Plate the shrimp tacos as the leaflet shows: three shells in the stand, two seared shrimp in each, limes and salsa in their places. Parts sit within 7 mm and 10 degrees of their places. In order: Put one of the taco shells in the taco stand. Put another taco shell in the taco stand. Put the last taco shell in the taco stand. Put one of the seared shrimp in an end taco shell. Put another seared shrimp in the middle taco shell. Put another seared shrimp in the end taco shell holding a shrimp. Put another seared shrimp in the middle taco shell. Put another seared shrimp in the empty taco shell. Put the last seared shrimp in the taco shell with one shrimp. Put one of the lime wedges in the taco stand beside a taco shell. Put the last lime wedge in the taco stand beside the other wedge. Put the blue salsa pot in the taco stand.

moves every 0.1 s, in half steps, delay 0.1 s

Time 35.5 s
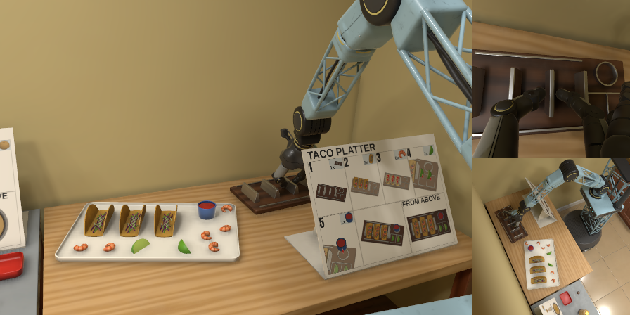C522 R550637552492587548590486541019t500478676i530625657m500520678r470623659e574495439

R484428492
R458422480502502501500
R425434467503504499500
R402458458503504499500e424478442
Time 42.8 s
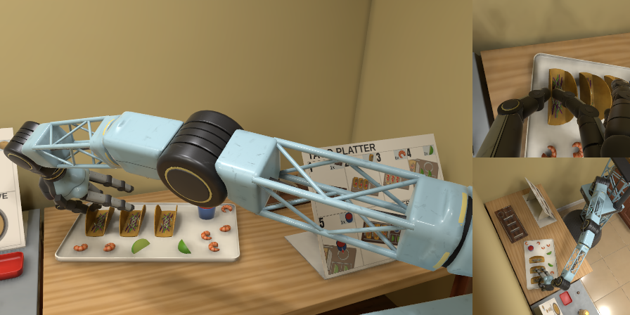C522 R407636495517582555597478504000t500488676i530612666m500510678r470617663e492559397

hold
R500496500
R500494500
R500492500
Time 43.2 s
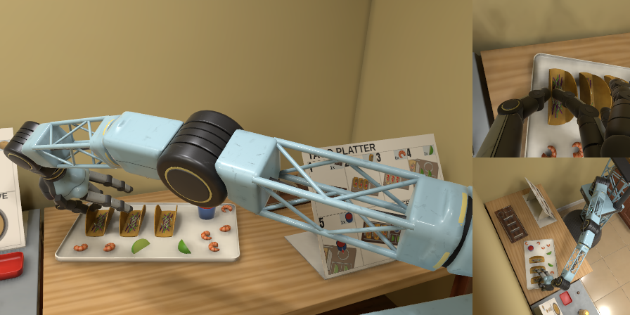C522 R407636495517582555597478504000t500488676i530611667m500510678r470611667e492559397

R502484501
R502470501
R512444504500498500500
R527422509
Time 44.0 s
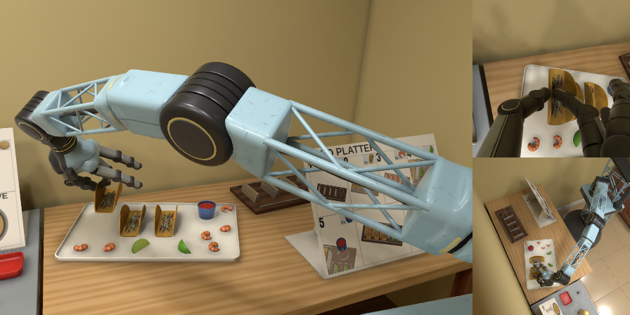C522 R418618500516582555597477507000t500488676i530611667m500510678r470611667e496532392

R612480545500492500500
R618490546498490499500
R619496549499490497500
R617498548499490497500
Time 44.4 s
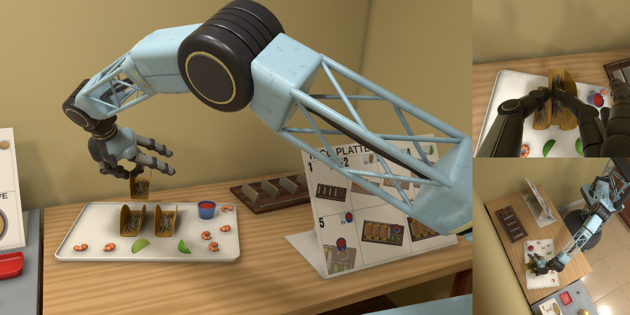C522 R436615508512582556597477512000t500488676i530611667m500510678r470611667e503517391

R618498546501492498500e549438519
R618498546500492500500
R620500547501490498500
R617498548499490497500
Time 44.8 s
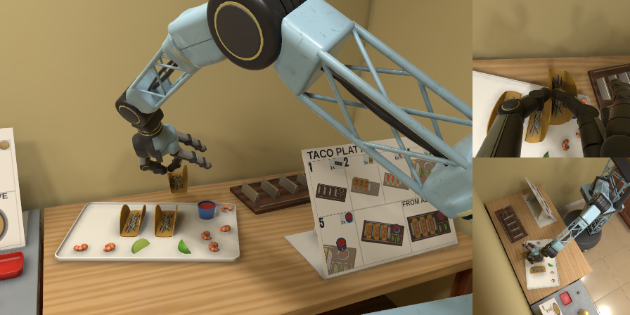C522 R460615517509581557595476519000t500488676i530611667m500510678r470611667e513504394

R617500548499490497500
R619498549498492499500
R620500547500490500500
R615498547500490500500
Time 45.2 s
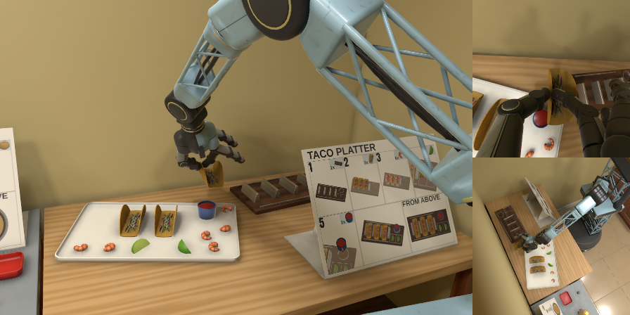C522 R486614528506581558593475526000t500488676i530611667m500510678r470611667e526494402

R617500548501490498500e573468547
R619500549501490498500e578470550
R620498547500490500500e581472552
R618498546498490499500
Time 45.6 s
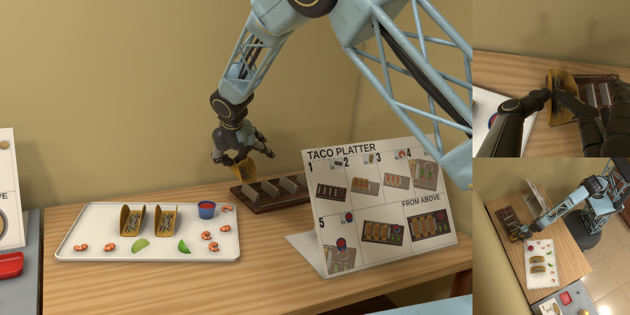C522 R507615536503581559591474532000t500488676i530611667m500510678r470611667e537489409

R618498546498490499500
R615502547500492500500
R612502545500492500500
R605506541500494500500
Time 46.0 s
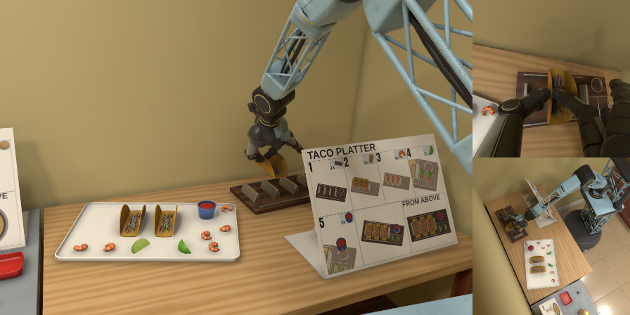C522 R533615547499581559588473539000t500488676i530611667m500510678r470611667e558484421

R597510539500496500500
R573514529
R545514517
R519510507
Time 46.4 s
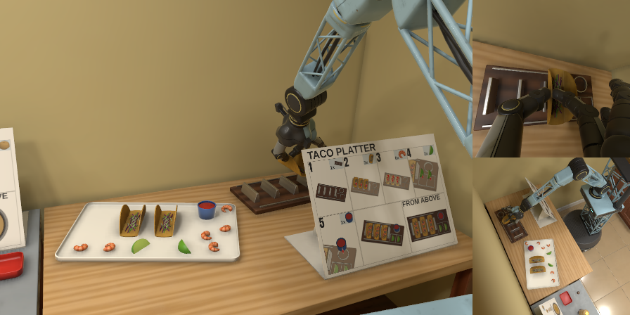C522 R549616553498581559587473541000t500488676i530611667m500510678r470611667e568484427

R508504502
R502502501
hold
R500500500
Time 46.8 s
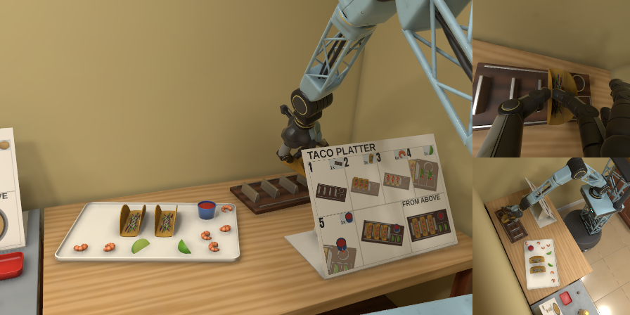C522 R552618554497581559587473541000t500488676i530611667m500510678r470611667e570485428

hold
hold
hold
R500512496502498501500
R499528493504498502500
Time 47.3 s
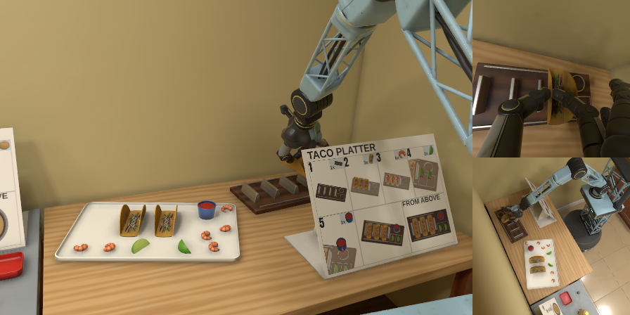C522 R552618554498581559587473541000t500488676i530611667m500510678r470611667e570485428

R500548491504498502500
R498556495504500502500
R499550497
R501536498502500501500
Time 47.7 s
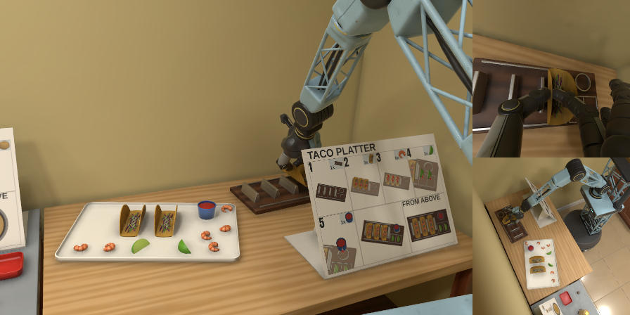C522 R551627553496580560587473541000t500488676i530611667m500510678r470611667e565490431

R500522500
R501518498m500496499
Rt500501500m500499500
R500504500t500499500m500501500
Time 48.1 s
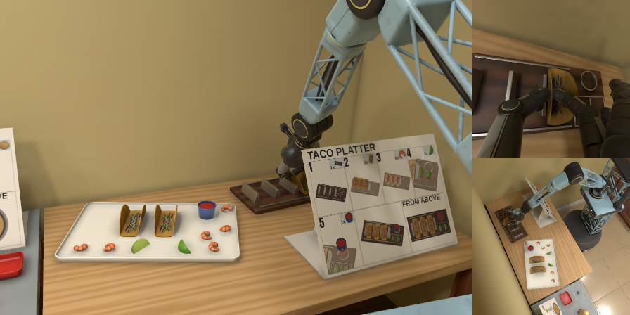C522 R552632553496579561587473541000t500488676i530611667m500510678r470611667e564492433

hold
R500502500t500498500m500500499
Rt500497500m500500499
Rt500495500m500503499
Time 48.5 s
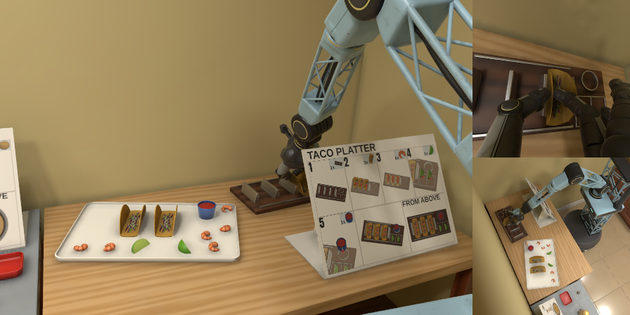C522 R551632553495579561587473541001t500488675i530611667m500512678r470611667e564492433

Rt500491501i500505497m500506500r500504497
Rt500490501i500509494m500506500r500509494
Rt500490501i500510492m500503500r500510493
Rt500495501i500508494r500509493
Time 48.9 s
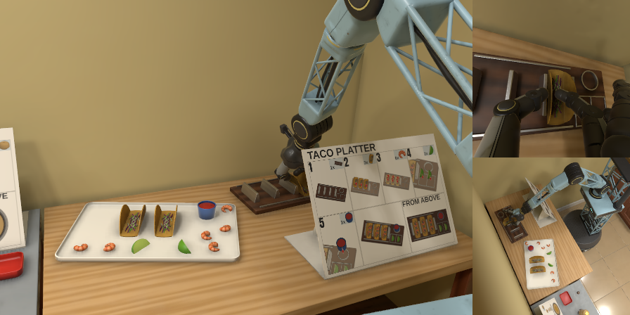C522 R551632553496579561587473541013t500481676i530617663m500518678r470617663e564492433

Rt500500501i500505495
Rt500502500i500504497r500503497
Rr500502498
hold
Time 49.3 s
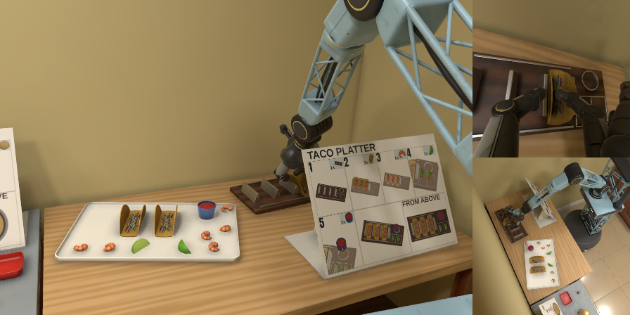C522 R551632553496579561587473541016t500479676i530624657m500518678r470623658e563492433

hold
R500482500t500501500
R498464499t500499500m500501500
R486444493
R468444483t500499500
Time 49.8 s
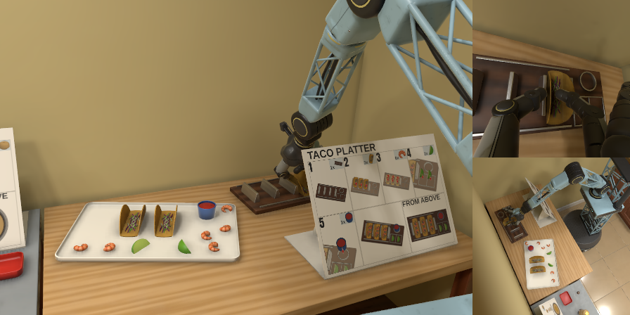C522 R551628553496579561587473541015t500479676i530625657m500518678r470624657e565489430

R437454469498504499500
R414472457496506498500
R397484451496508498500
R399492452496510498500e411508445
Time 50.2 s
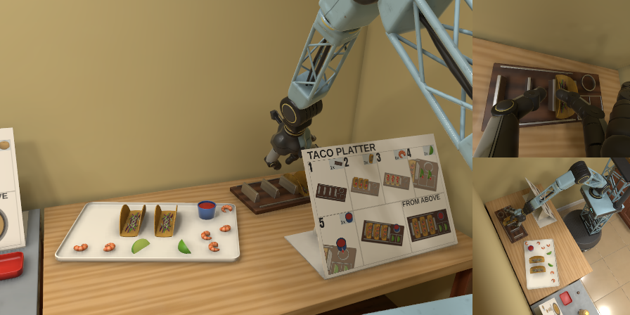C522 R541620547497580560588474540017t500479676i530625657m500519678r470624657e558486423

R397496451496512498500e413514446
R390500447496514500500
R383500443496514500500
R381500443496514498500
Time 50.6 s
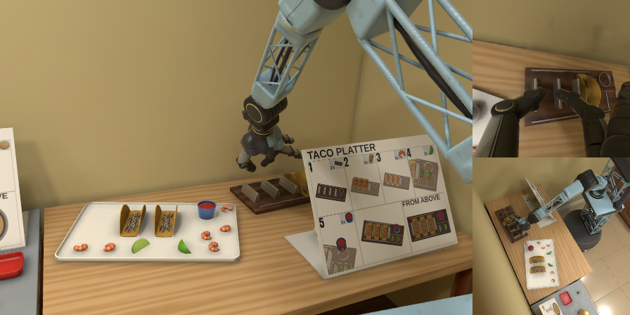C522 R517619536502582557591475532017t500479676i530625657m500519678r470624657e537489409

R381498442496514498500
R381500442496514500500
R383500443496514500500e439534457
R383500443496514500500e443536461
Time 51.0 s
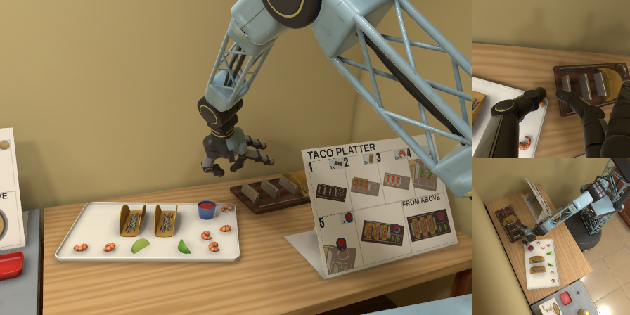C522 R496619526507583555594475525017t500479676i530625657m500519678r470624657e525493400

R381500442496514500500e446540465
R381500442496514500500
R383500443494514499500
R383500443496512500500
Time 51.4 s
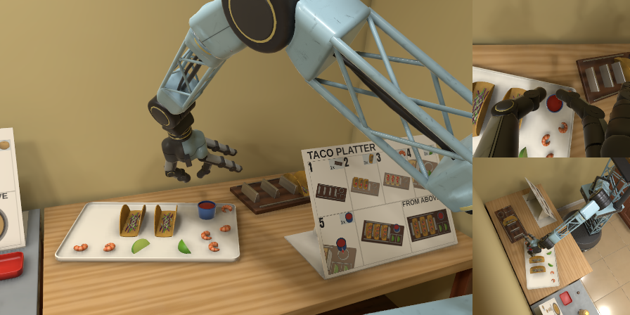C522 R473619514513585551596476516017t500479676i530625657m500519678r470624657e514501393

R383502443495512502500
R383504443495512502500
R386506445496512500500
R392512448497508501500
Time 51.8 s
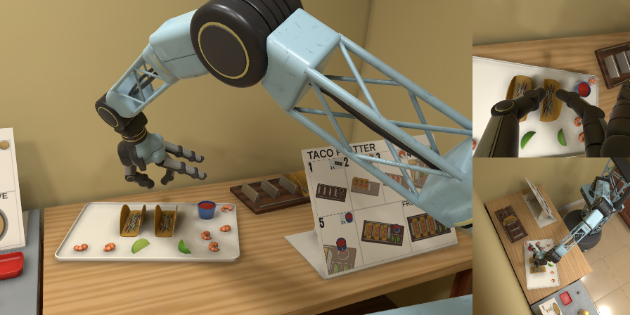C522 R446619501517587546597477507017t500479676i530625657m500519678r470624657e503516388

R409514455497504501500
R441518471499502502500
R469516486
R489510494
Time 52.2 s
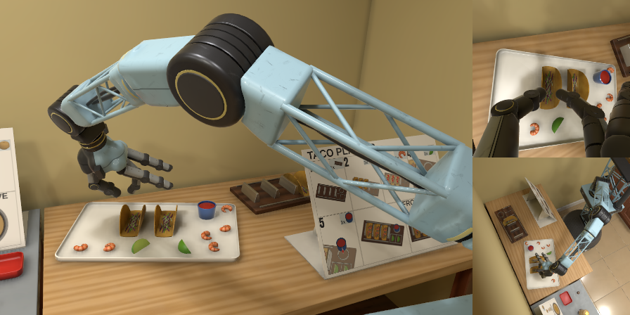C522 R431622493519588544597477504017t500479676i530625657m500519678r470624657e498525388

R496502498
hold
hold
hold
hold
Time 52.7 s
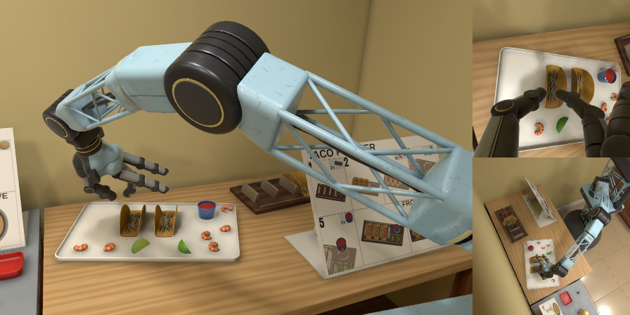C522 R429623493518588545597477504017t500479676i530625657m500519678r470624657e497526387

hold
R502518505
R501536512
R501554516
R501554516
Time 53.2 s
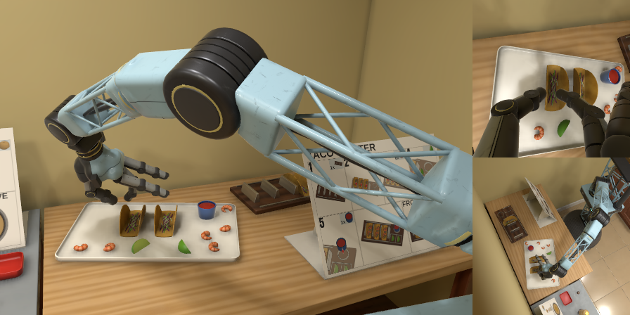C522 R429630494519588544597477504017t500479676i530625657m500519678r470624657e496530389

R501544512
R500530509
hold
hold
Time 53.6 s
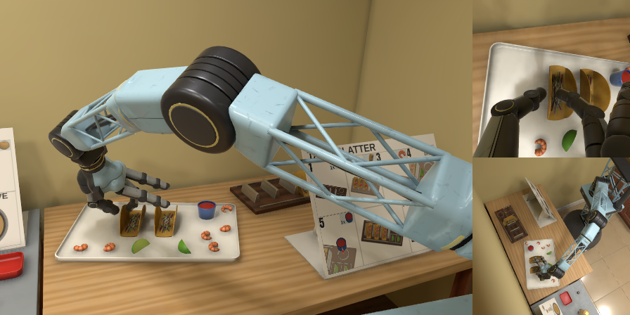C522 R429636496519588544597477504017t500479676i530625657m500519678r470624657e495535391

hold
Rt500502500m500499500
R500500500t500506500m500496500
hold
Rt500505500m500496500
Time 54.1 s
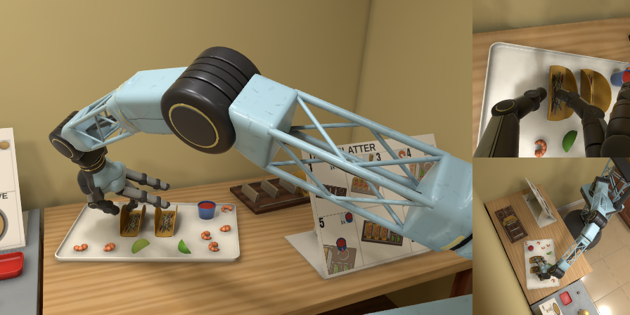C522 R429636496518588544597477504014t500480676i530625657m500518678r470624657e495535391

Rt500506500m500495500
Rt500505500
Rt500505500m500495500
Rt500504500m500495500
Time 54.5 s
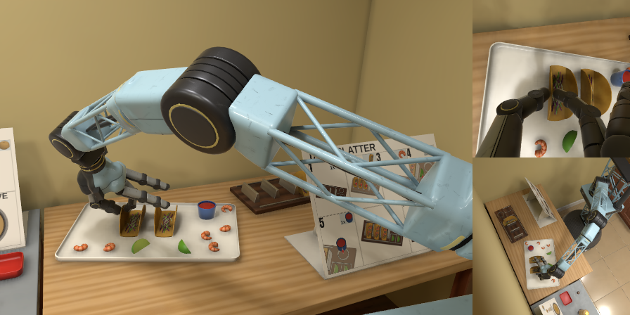C522 R429636496518588544597477504002t500487676i530625657m500512678r470624657e495535391

Rt500502499m500498499
Rt500503498i500497503m500496498r500495504
Rt500505498i500495504m500494497r500493506
Ri500494505m500494498r500493506
Ri500495504r500494505
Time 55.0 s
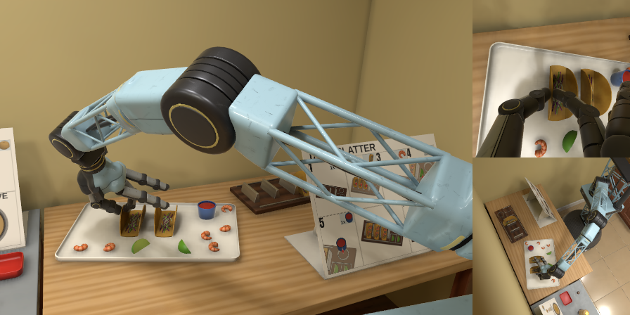C522 R429636496518588544597477504000t500489676i530621660m500511678r470619661e495535391

Ri500494505r500493505
hold
hold
Ri500499500r500498502
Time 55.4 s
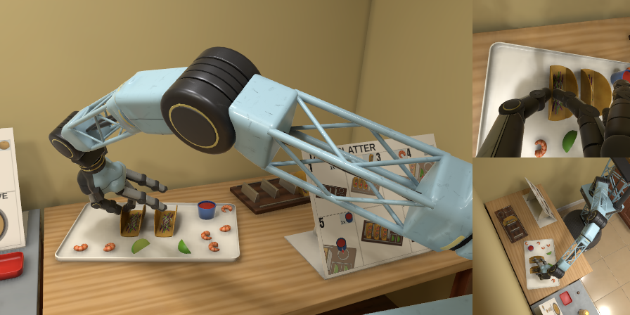C522 R429636496518588544597477504000t500489676i530615665m500511678r470612666e495535391

R500496500i500501499
R500494500i500501499
R502488501i500497502r500500499
R503478499
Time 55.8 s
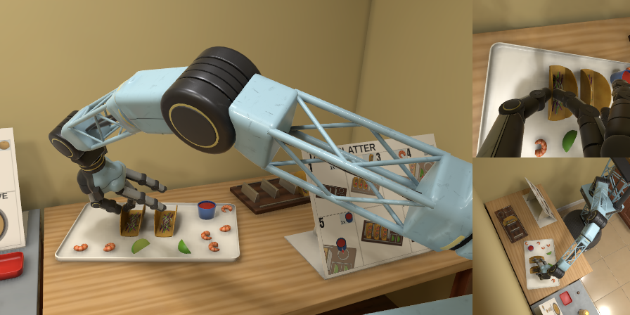C522 R429636496518588544597477504000t500489676i530615665m500511678r470611668e495535391

R504462500
R515438506498500499500i500498501r500500501
R534418518498498499500
R563418531500494500500
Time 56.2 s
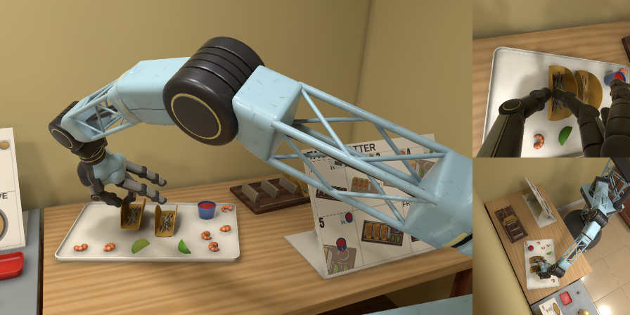C522 R431627497519588544597477504000t500489676i530610668m500511678r470613667e498527391

R588436539500490500500r500503498e549406505
R607460547499488497500r500505496
R613478552499488497500
R613492552499486497500
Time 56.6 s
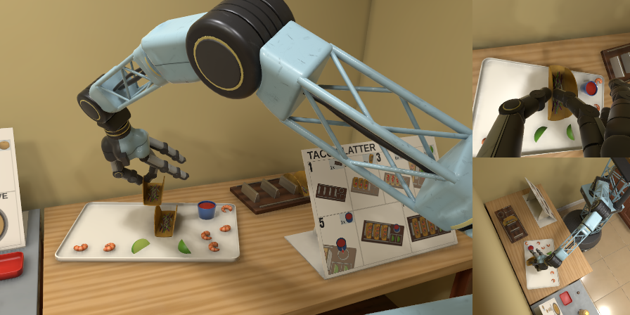C522 R446616504516588545597477510000t500489676i530610668m500511678r470614666e506513392

R614496550501486498500
R615498551501488498500
R617500552500488500500
R614500553498488499500
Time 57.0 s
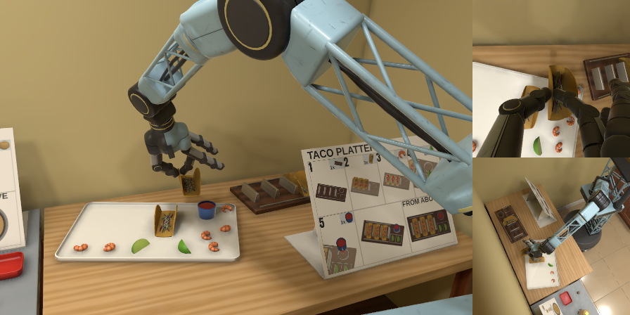C522 R468615514513587547595476520000t500489676i530610668m500511678r470613667e516501395

R614500553499488497500
R614498550501488498500
R614500550501486498500
R617498552500486500500e574466548
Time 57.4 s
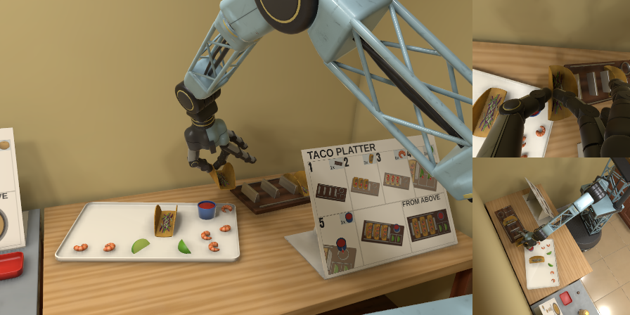C522 R494615526509587548592475529000t500489676i530610668m500511678r470613667e530492405

R617500552500488500500e579470552
R615502551500488500500
R612504549501488498500
R606506548500490500500
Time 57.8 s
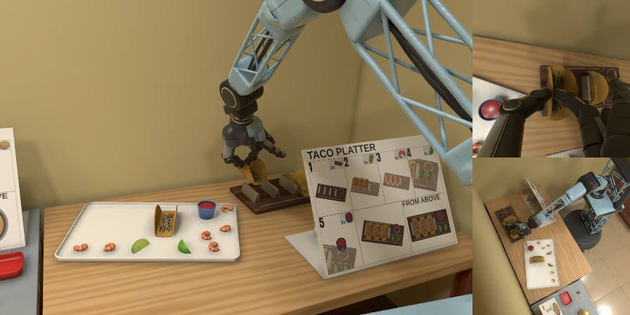C522 R514615535506587549589474536000t500489676i530610668m500511678r470613667e542488412

R595510543500494500500
R571514533500496500500
R542514520
R519510507
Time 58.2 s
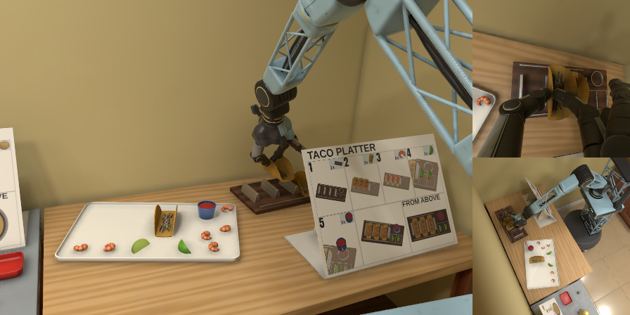C522 R533617544503587549587473541000t500489676i530610668m500511678r470613667e554486421

R505504503
hold
hold
R505512503500502500500
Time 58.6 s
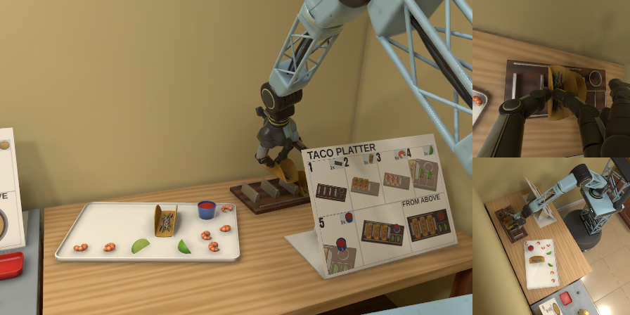C522 R535618545503587549587473541000t500489676i530610668m500511678r470613667e555487422

R510526507500504500500
R510548507500504500500
R506558505
R504552502500502500500
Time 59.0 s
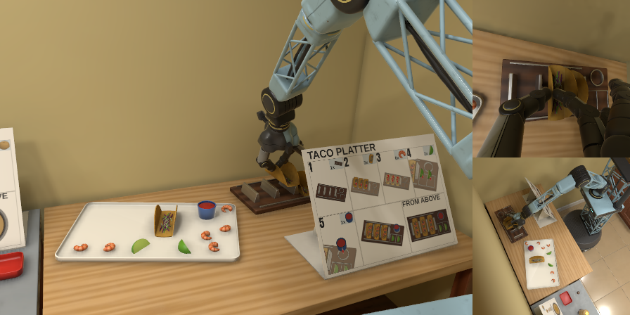C522 R537623546504587549588473540000t500489676i530610668m500511678r470613667e554490425

R502538501
R500524500
R501518498t500502499m500495498r500503498
R502510501t500501500m500498500r500501499
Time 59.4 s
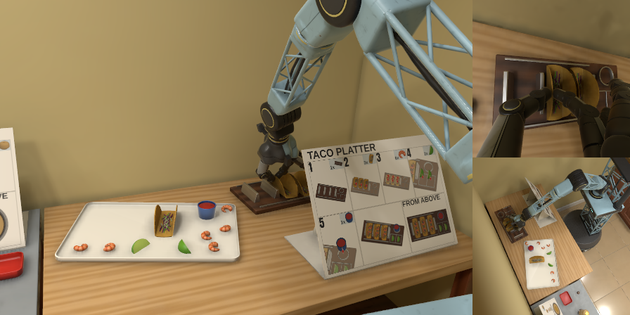C522 R537632546504587549588474539000t500489676i530610668m500511678r470613667e551495428

Rt500499500m500501500r500499500
Rr500499501
Rt500498501m500501500
Rt500497501m500501500
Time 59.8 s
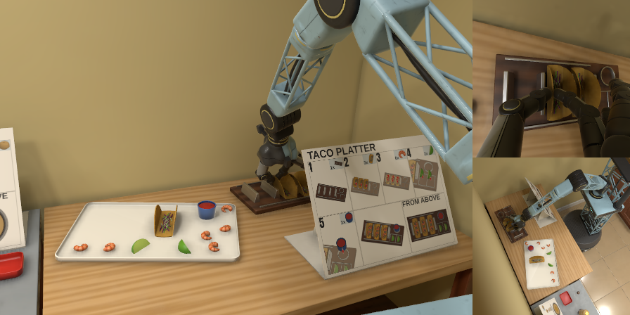C522 R536632546504587549588474539000t500490675i530610668m500513679r470614666e551495428

Rt500494501m500503500
Rt500488501i500505497m500506499r500503497
Rt500487501i500509493m500505499r500507494
Rt500486502i500511492m500502500r500509493
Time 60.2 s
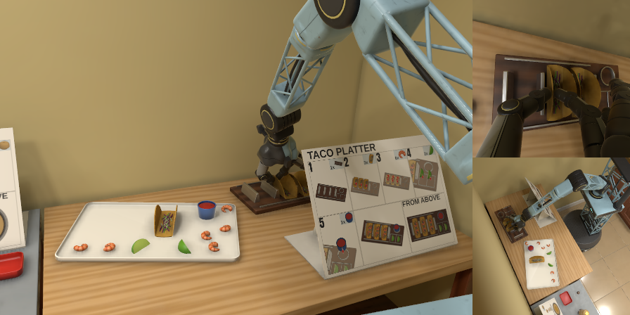C522 R537632547504587549588474539006t500487674i530613666m500517678r470614666e551495428

Rt500486502i500509493r500508493
Rt500487503i500506495r500505496
Rt500487504r500503497
Rt500487505
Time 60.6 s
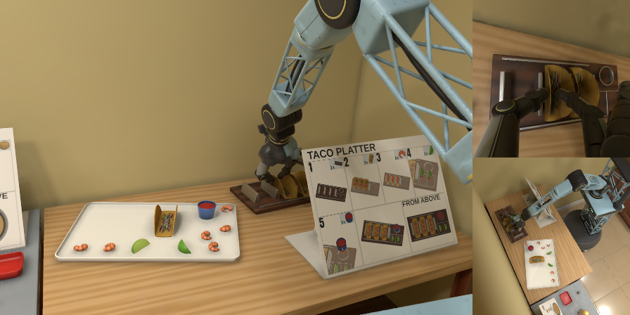C522 R538632547505587549588473539011t500483673i530623659m500518678r470623659e551495428

Rt500486505i500501499
Rt500486505r500504496
R493498496t500485505r500505496
R493484496
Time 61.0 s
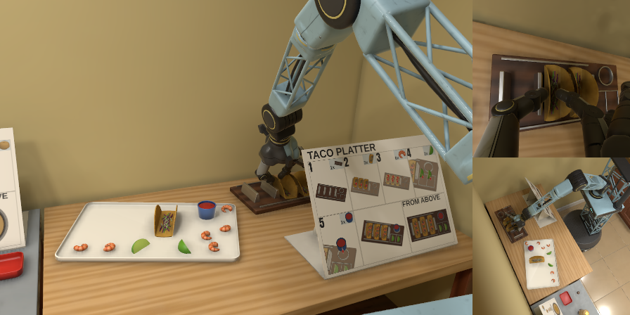C522 R538632547505587550588473538012t500483674i530624657m500518678r470620661e551495428

R489462494t500483505m500501500
R487444491t500492502r500501499
R466440478504502502500t500505499e497466462
R439456461507506504500t500510498e471472448
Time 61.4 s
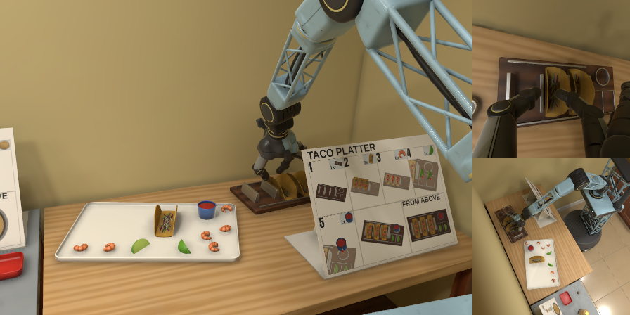C522 R536626546504587549588473539027t500468679i530624657m500518678r470625657e552491425

R419476448509508505500t500510498e441486435
R413486446510510507500
R415492447511512508500t500503499
R415498447511514508500
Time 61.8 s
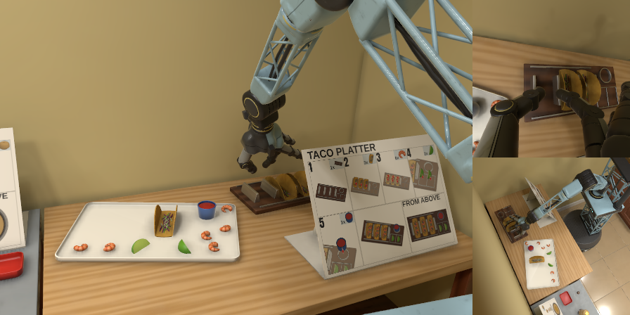C522 R520619536503584554592476532018t500478677i530624657m500519679r470625657e539488410

R406500442511514510500
R402500438507514508500
R398498436503514506500
R394500436499516506500
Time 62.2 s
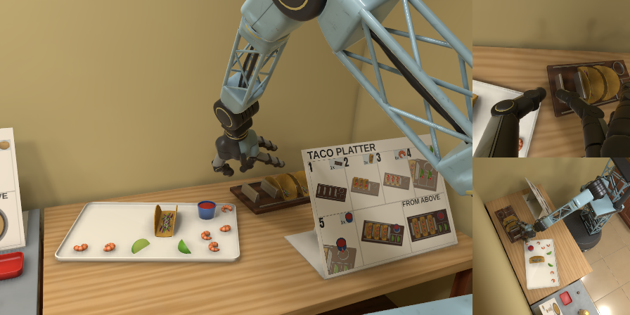C522 R504619526503581559595480523017t500479676i530624657m500519679r470625657e527490398

R392500435497516505500
R394498436494516503500e452528453
R392498435489514499500e459530465
R393500437485514494500e462536478
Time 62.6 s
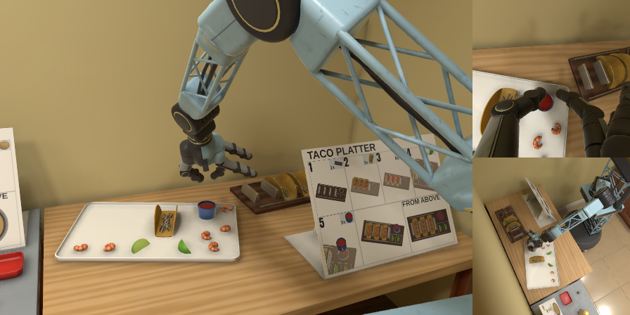C522 R480618511507583556598484511017t500479676i530624657m500519679r470625657e513497384

R393504437484514492500e459548488
R396508439484514492500
R403514443488512494500
R425518454491508495500
